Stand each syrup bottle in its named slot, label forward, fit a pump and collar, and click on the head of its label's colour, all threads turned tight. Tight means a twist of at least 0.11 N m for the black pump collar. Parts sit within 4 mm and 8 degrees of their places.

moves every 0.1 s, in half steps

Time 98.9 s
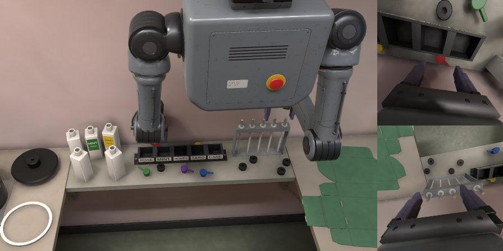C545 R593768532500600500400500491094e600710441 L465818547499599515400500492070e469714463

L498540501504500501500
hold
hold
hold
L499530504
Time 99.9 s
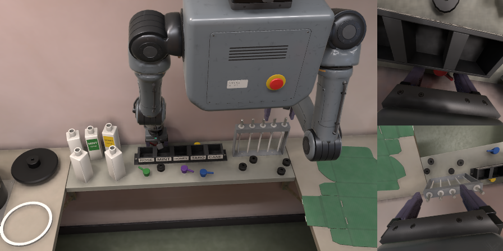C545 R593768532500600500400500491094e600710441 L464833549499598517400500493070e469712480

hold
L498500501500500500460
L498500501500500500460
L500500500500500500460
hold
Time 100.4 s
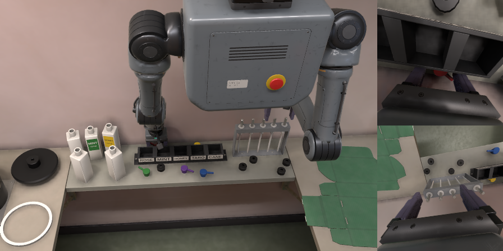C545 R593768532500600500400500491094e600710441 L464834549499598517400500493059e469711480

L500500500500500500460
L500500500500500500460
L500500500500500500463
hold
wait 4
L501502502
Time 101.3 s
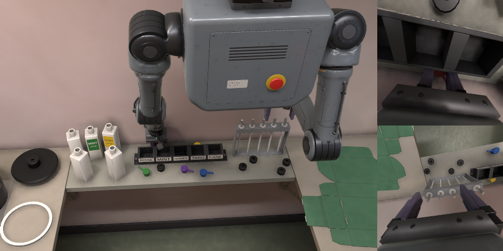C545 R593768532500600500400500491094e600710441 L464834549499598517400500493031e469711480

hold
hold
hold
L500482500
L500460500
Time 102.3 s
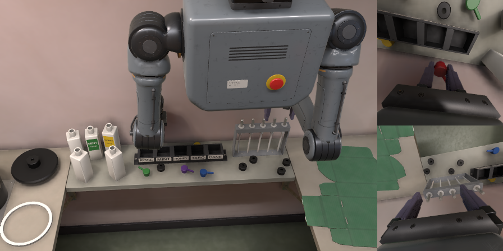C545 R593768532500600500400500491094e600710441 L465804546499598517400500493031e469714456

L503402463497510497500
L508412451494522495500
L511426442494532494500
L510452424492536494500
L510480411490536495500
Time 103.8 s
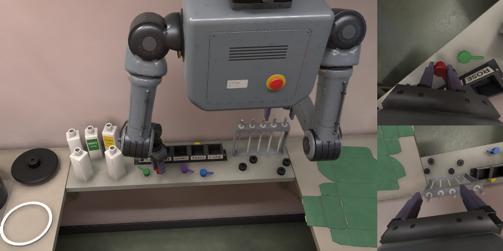C545 R593768531500600500400500491094e600710441 L470825506511599487435517574031e462712445

L499542498501558496500
L499512498507588487500
R499500498 L497500499510604484500
L500498500510606484500e454488529
L502500499510606484500
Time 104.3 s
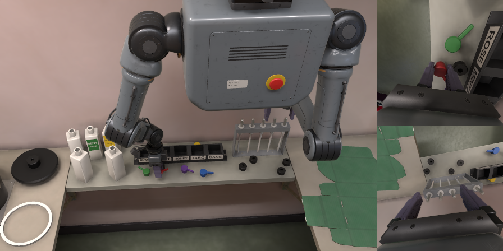C545 R593768531500600500400500491094e600710441 L470829506509599486517513598031e450711456

L502500499509606482500
L498498501509606482500
L498498501510600484500
L500500500507564489500
L502500499503524495500
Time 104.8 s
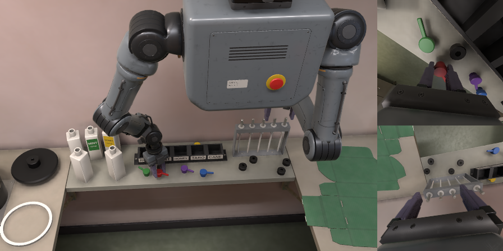C545 R593768531500600500400500491094e600710441 L469829506510598486583500556031e441707465

R500500500
hold
L501502502
L499512504501500502500
L498524507
L499524504
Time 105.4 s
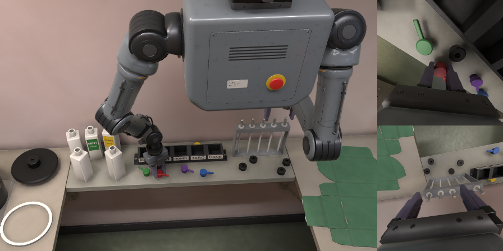C545 R593768531500600500400500491094e600710441 L469832507509599486583500555031e443707468

L499514503500500500515
L500506500
hold
hold
hold
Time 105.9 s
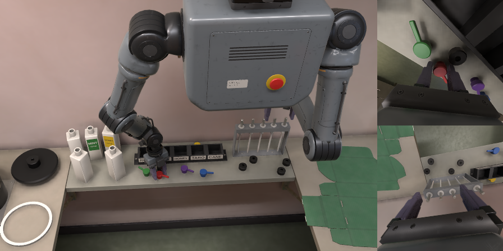C545 R593768531500600500400500491094e600710441 L469834507509599486583500555045e444708469

hold
hold
hold
L495462506e478494475
L489426512500498500500
L471420521505486503500
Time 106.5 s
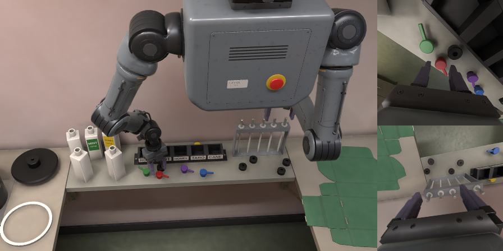C545 R593768531500600500400500491094e600710441 L467823509509599486582500557046e439706465

L459430531509474503500
L450438534511468503500
L443442539512468505500
L440446542512468505500
L438448542510468505500
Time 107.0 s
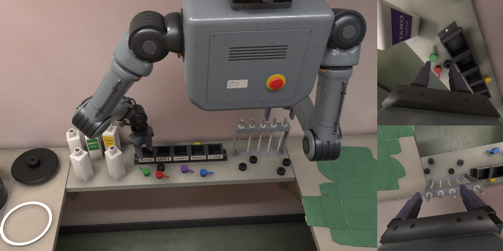C545 R593768531500600500400500491094e600710441 L453807519507600500562496578046e428700456

L437450540511468507500
L435450541511468507500
L435452539509470508500
L433454542509470508500e489492497
L434456543509468510500
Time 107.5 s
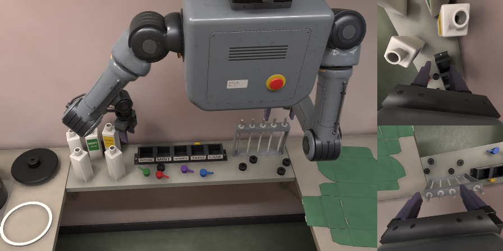C545 R593768531500600500400500491094e600710441 L434793530498600510537491593046e422695453

L435458539507468510500
L431458542507470510500
L431462542507470510500
L438476536505472509500
L450490528504470507500
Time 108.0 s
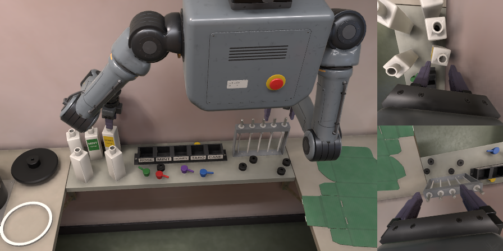C545 R593768531500600500400500491094e600710441 L417784541486598513510488599046e420694457

L474498516508442500500
L493500504514412490500e550538485
L502502499517398486500e564544478
L500500500517394486500
L500500500519394486500
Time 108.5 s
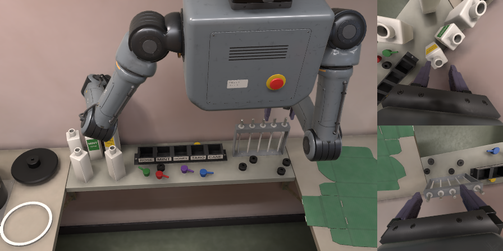C545 R593768531500600500400500491094e600710441 L414784542484598513430479568046e433703455

L500500500519394486500
L500500500517394486500
L500500500517394486500
L500500500517396486500
L500500500517396486500
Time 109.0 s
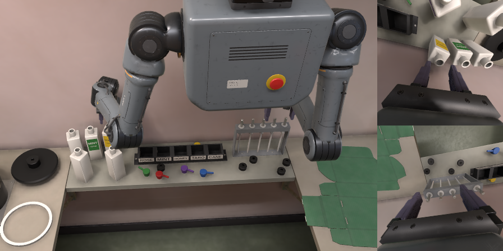C545 R593768531500600500400500491094e600710441 L414784542484598513405488473046e452711453

L501500502517394486500
L500500500517402486500
L500500500510440493500
hold
hold
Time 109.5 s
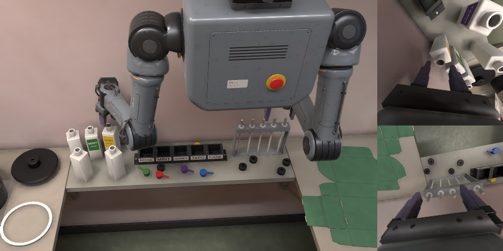C545 R593768531500600500400500491094e600710441 L414784542484598513435500424046e462713455

hold
R512500511513508500460 L497528503
R524502524525516501460 L492556507
R529510527532518501460 L491552505
R529518527532518501500 L493532504500502500460
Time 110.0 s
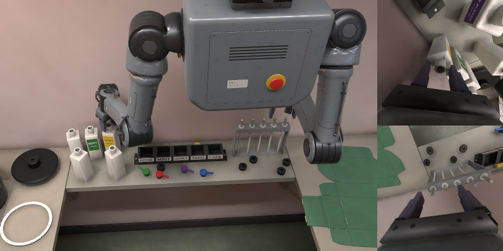C545 R598770536500598518400500502077e599708437 L413794543484598513434500425046e459713458

R529524525531518499460 L496514501500502500460
R527526525532518496460 L500504500500500500460
R525528521532518494500 L502500499500500500460
R522528516530516495500
R511518509518510497500 L500500500
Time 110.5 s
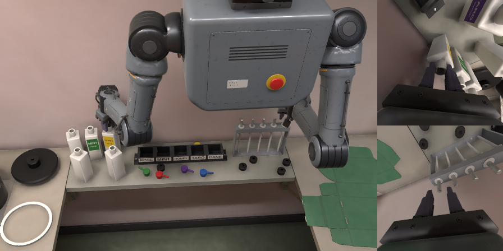C545 R604777542508590543402500518030e601705431 L413795543484598513434500425027e459713458

hold
R499500503502500499500
R500500500
hold
L500498500
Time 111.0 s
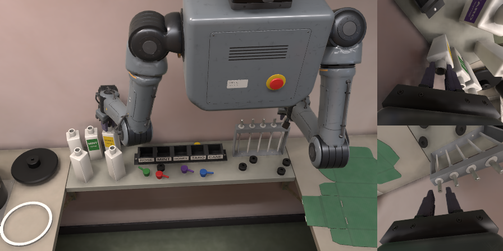C545 R605777542509589545402500519030e601705430 L413795543484598513434499425027e459713459

L500482500
L504460499
L528446489503496501500
L558440478500492500500
L581450477500492500500
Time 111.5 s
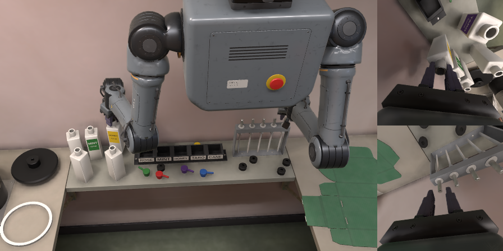C545 R605777542509589545402500519030e601705430 L421783540484598513437500422027e464713452

L590460487500492500500
L595470489500492500500
L598476493500492500500
L599480495500494500500
L599484497500494500500
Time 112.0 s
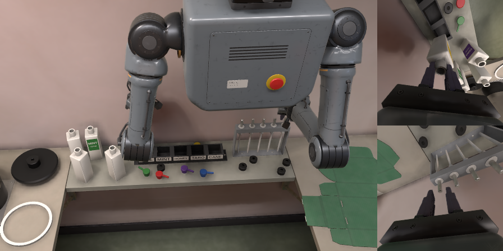C545 R605777542509589545402500519030e601705430 L448775537482598512442499418027e462712441

L601488496499492498500
L602492498499492498500
L602496500500492500500
L600500498500492500500
L597508497499494498500
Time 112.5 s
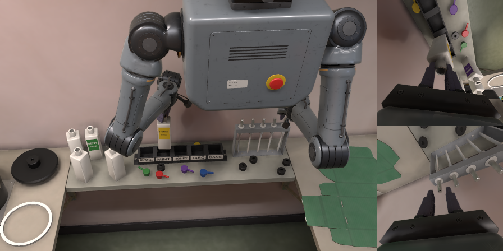C545 R604777542509589545402500519030e601705430 L476774537481598511449500414027e452710447

L596518498499494498500
L575530500500494500500
L549536502500496500500
L521524500
L506508500
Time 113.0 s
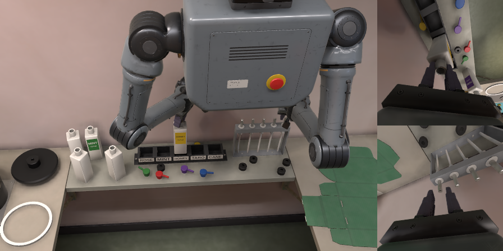C545 R605777542509589545402500519030e601705430 L490781536481598510452499412027e454712456

hold
L500498500
R501504502
R502528514 L501502502
R506550527 L501506504499498498500
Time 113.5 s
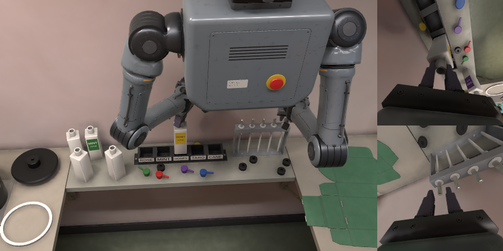C545 R605781544509589545402500519030e601706432 L491782537481598510452500412027e454712456

R506546527 L499516504
R503530518501500502470 L498530501500500500500
R500516506 L500544500
L502548499
L502538499
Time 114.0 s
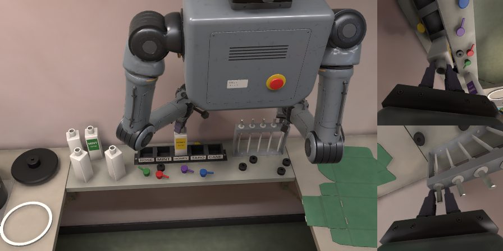C545 R606787547508589545402499519017e600708437 L491792537482598509453500412027e459713456

L500524500500500500514
R500500500 L498510501
hold
hold
hold
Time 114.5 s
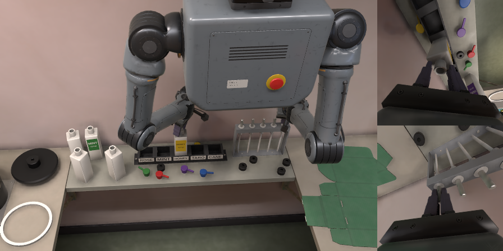C545 R606787547508589545402499519010e600708437 L490794537482598509453500412041e460713456

L500500500
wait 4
R500492500
R500456500
R500418500 L502494499
R500402500 L507466496
